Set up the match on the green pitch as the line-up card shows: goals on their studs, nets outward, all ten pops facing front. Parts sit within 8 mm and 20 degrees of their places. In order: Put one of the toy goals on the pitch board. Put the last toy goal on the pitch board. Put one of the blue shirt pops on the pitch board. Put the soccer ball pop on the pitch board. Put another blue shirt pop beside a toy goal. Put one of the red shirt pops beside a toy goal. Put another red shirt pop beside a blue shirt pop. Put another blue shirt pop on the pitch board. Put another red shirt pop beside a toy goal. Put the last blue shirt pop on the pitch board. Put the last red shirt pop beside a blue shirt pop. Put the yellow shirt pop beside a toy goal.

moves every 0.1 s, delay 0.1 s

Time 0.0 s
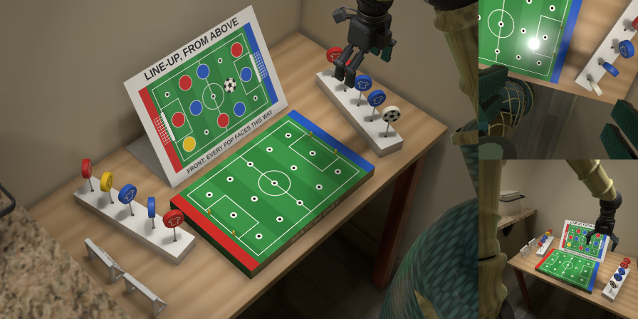C549 R570779557500600500573500568112e574647463

hold
B500500506
B500500521
R498500499 B500500537
B500500546
R498499499 B500500545
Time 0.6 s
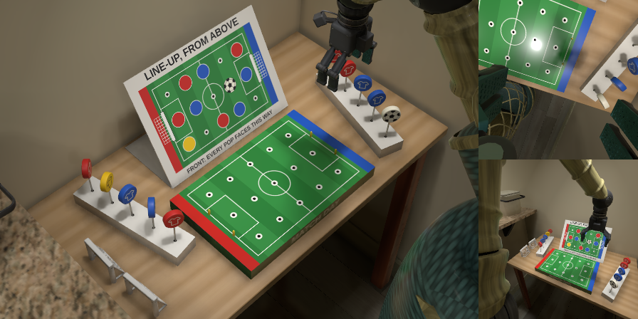C549 R553779553500600500566500575112e566647460

B500500533
B500500515
R503500501
hold
R500500500
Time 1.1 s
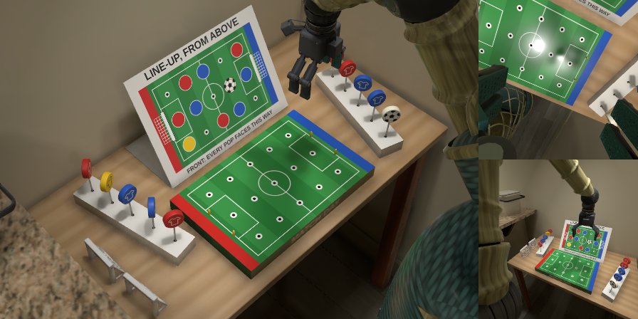C549 R543779550500600500562500579112e561647457

hold
hold
hold
hold
R498501499
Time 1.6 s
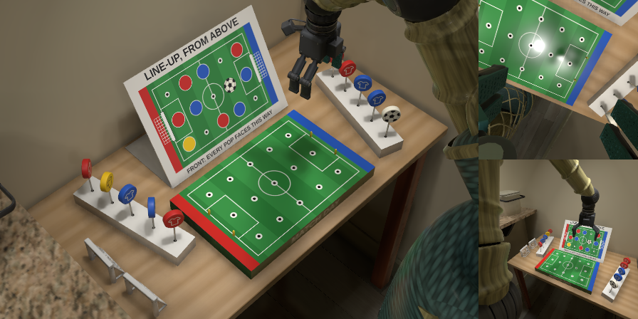C549 R543779550500600500562500579112e561647457

R494503497500500499500e498501501
R489506494499500498500e497502503
R484510491498499497500e495504504
R478514487498499496500e494505506
R473517484498500495500e493506507
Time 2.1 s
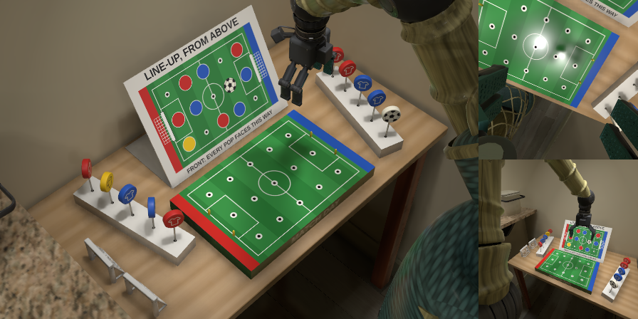C549 R536784546504600498561499579112e559648459

R468519480499500495500e491507508
R464521476499499495500e490508508
R461522472499499495500e490509510
R457523469500499495500e490510511
R454523465500499496500e489510512
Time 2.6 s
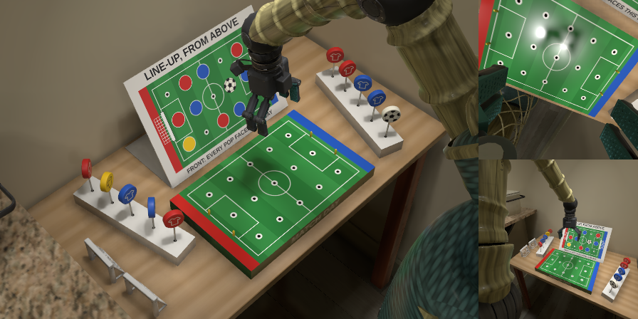C549 R515796532515599497560493580112e553653463

R452522460501499497500e489511512
R450521456501499498500e489511512
R450519453501499499500e489512512
R450516450502499501500e490512512
R450513448502500503500e491511512
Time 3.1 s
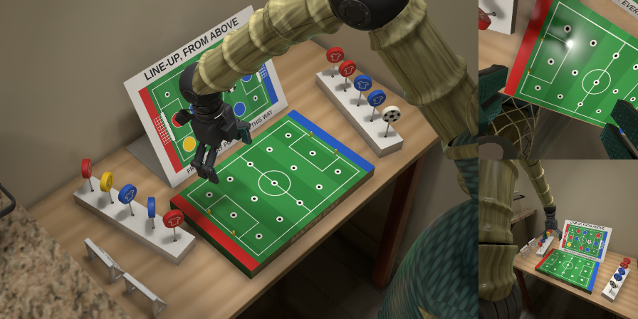C549 R487807507520598500558488581112e545660468

R452509447501501504500e491511512
R454505447501501505500e492511512
R457503448500501506500e493511511
R461499450500502507500e494510510
R465496453499503507500e495509510
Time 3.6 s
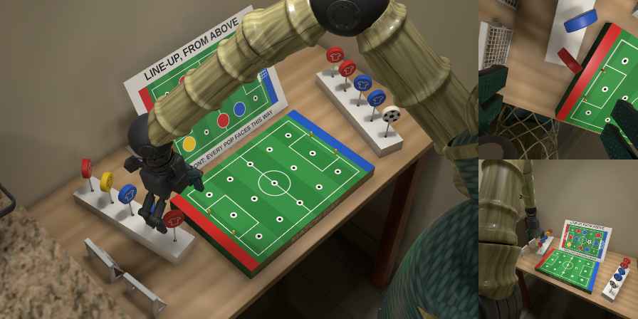C549 R463810479512599503561491579112e540667472

R469494457499503507500e495508509
R474494463499502506500e495507508
R478493469498502505500e496506507
R483493475498502504500e498505506
R489495482499501504500e499504505
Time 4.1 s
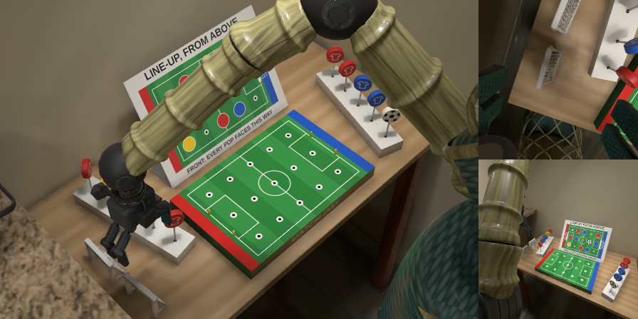C549 R449806459502600501565498576112e537670475

R493497490499501503500e500502504
R497498496e500501503
hold
R500500500
hold
R500500500500500500460
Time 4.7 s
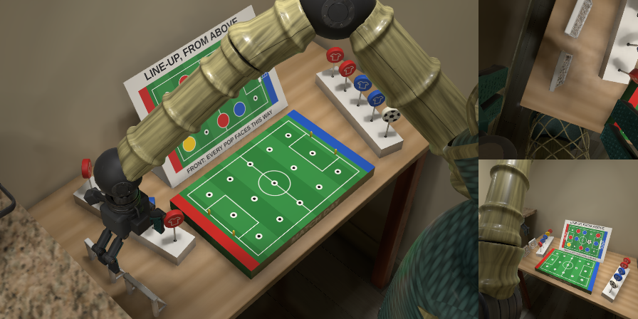C549 R447806456500600500566500575112e537671476

R500506500500500500460
R500515500500500500460
R500527500500500500460
R499536499500500500466
R499541499
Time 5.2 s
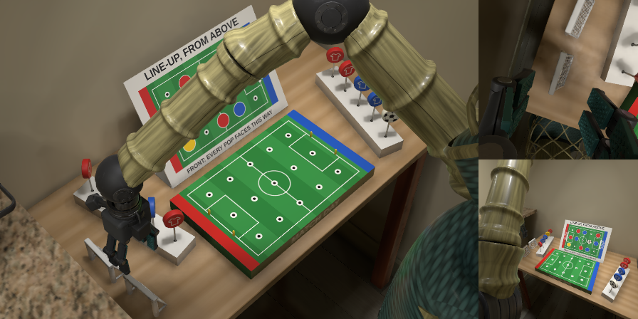C549 R447814457500600500566500575045e532676475

R500540500e482522500
R500531500e486519501
R500521500
R500511499
R500504499
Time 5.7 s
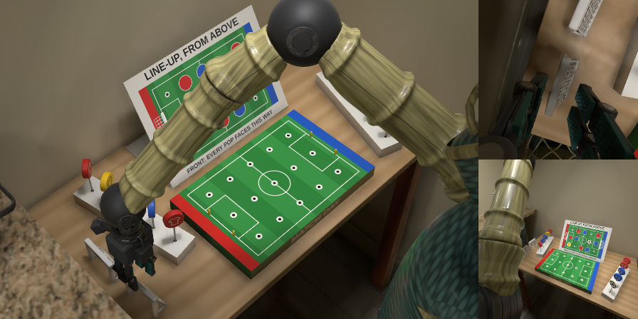C549 R446832457500600500566500575036e525685475

hold
hold
R501505499500500500493
R502512498500501500500
R501517499
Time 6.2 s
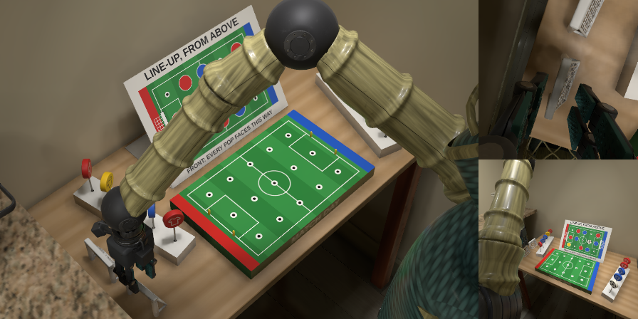C549 R446833456500600500566500575034e524686475

R501519500
R501515500
R500509499
hold
hold
